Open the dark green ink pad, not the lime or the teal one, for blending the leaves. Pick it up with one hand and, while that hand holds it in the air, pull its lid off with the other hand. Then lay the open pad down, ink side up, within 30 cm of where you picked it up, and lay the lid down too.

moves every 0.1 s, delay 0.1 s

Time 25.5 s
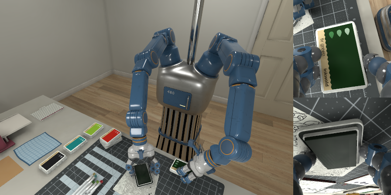C532 R494654349512589456599491508063t500453617i515530620m485548617e498569440 L539647346451582528564512575055t500540616i515465617m485458618e585556390

Rt500498498i502484494
Ri501484494
Rt500503500i500485494
Rt500509501i499491500
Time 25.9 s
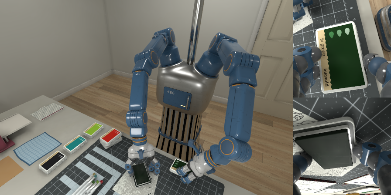C532 R494654349512589456599491508065t500448614i517521617m485548617e498569440 L539647346451582528564512575055t500540616i515465617m485458618e585556390

Rt500515502i498491500
Rt500517502i497491499
Rt500517501i496491499
Rt500520499i497491499
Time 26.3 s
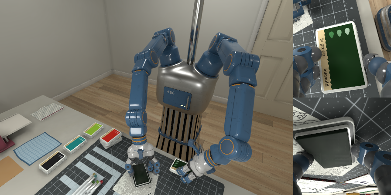C532 R494653349512589456599490508061t500452617i514522621m485548617e498568441 L539647347451582528564512575055t500540616i515465617m485458618e585556390

Rt500518497i500491499
hold
hold
hold
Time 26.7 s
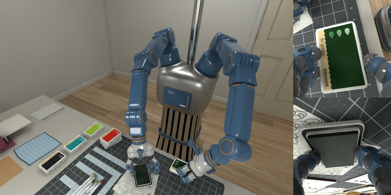C532 R494653349512589455599490508054t500461617i510526624m485548617e498568441 L539647347451582528564512575055t500540616i515465617m485458618e585556390

hold
R502504501
R502502501
R502499501
R502497501
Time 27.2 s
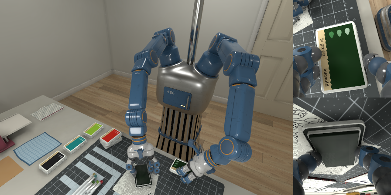C532 R494653349512589456599490508054t500461616i510527624m485548617e498567440 L539647346451582528564512575055t500540616i515465617m485458618e585557390

R501495501
R500494501t500482499i502490497
R500493500t500479499i502491497
R500493500t500479499i503494498
